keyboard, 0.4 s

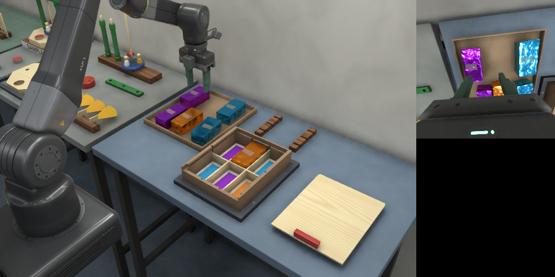R -58 679 1213, 0 100 0, 75 0 -67, 59. Base. Camera 768, -2 59 80, 100 4 0

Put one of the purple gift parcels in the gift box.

> a15 f11 w30
